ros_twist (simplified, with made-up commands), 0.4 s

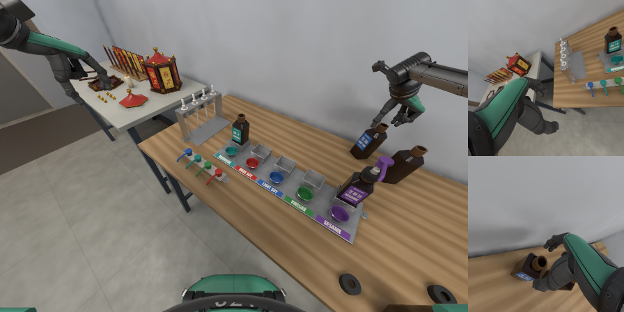R 610 -563 176, 1 0 -100, 14 -99 0, 74, tips 15 2 125, 24 91 126, 7 91 126, -10 40 66, -22 39 59. L 525 366 333, 0 1 -100, -98 21 0, 67, tips 15 -6 125, 24 -87 125, 6 -88 125, -10 -40 66, -21 -39 60. Base. Head 0 41. Camera 128 0 518, 68 0 -73, 0 -100 0

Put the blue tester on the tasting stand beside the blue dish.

right_twist: {linear: {x: -0.003, y: 0.001, z: -0.116}, angular: {x: 0.00, y: 0.01, z: -0.01}}
right_gripper: {position: 0.074}
right_thumb: {thumb_x: 0.000, thumb_y: 0.000, thumb_z: 0.000}
right_index: {index_x: 0.000, index_y: 0.000, index_z: 0.000}
right_middle: {middle_x: 0.000, middle_y: 0.000, middle_z: 0.000}
right_ring: {ring_x: 0.000, ring_y: 0.000, ring_z: 0.000}
right_little: {little_x: 0.000, little_y: 0.000, little_z: 0.000}
left_twist: {linear: {x: 0.000, y: 0.000, z: 0.000}, angular: {x: 0.00, y: 0.00, z: 0.00}}
left_gripper: {position: 0.066}
left_thumb: {thumb_x: 0.000, thumb_y: 0.000, thumb_z: 0.000}
left_index: {index_x: 0.000, index_y: 0.000, index_z: 0.000}
left_middle: {middle_x: 0.000, middle_y: 0.000, middle_z: 0.000}
left_ring: {ring_x: 0.000, ring_y: 0.000, ring_z: 0.000}
left_little: {little_x: 0.000, little_y: 0.000, little_z: 0.000}
cmd_vel: {linear: {x: 0.000, y: 0.000}, angular: {z: 0.000}}
head: {pan: 0.00, tilt: 0.00}
